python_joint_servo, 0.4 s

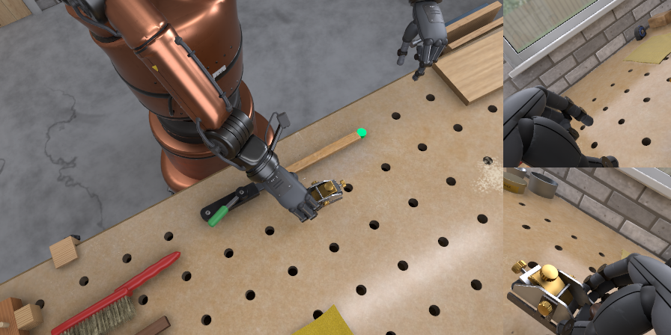R joints -22 63 -15 84 -24 -13 42, 650 49 78, 15 41 -90, 98 2 18, 30, tips 14 16 104, 16 59 105, 2 58 104, -11 56 102. L joints 34 28 4 99 -112 -33 83, 546 328 184, 21 -38 -90, -95 14 -27, 26, tips 12 -13 104, 13 -66 105, 5 -37 62, -8 -34 56. Torso joints 199. Camera 868 -122 826, -41 13 -90, 47 88 -9
right.servo_j([-0.379, 1.101, -0.266, 1.462, -0.412, -0.231, 0.730])
right.gripper.move(0.030)
right.move_thumb(0.014, 0.016, 0.104)
right.move_index(0.016, 0.059, 0.105)
right.move_middle(0.002, 0.058, 0.104)
right.move_ring(-0.011, 0.056, 0.102)
left.servo_j([0.592, 0.486, 0.072, 1.733, -1.958, -0.569, 1.444])
left.gripper.move(0.026)
left.move_thumb(0.012, -0.013, 0.104)
left.move_index(0.013, -0.066, 0.105)
left.move_middle(0.005, -0.037, 0.062)
left.move_ring(-0.008, -0.034, 0.056)
torso.move(0.199)

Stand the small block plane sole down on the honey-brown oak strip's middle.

right.servo_j([-0.672, 1.094, -0.440, 1.732, -0.186, -0.413, 0.734])
right.gripper.move(0.015)
right.move_thumb(0.015, 0.053, 0.089)
right.move_index(0.017, 0.039, 0.098)
right.move_middle(0.003, 0.047, 0.101)
right.move_ring(-0.010, 0.052, 0.101)
left.servo_j([0.593, 0.486, 0.073, 1.734, -1.956, -0.568, 1.441])
left.gripper.move(0.025)
left.move_thumb(0.013, -0.013, 0.105)
left.move_middle(0.005, -0.036, 0.062)
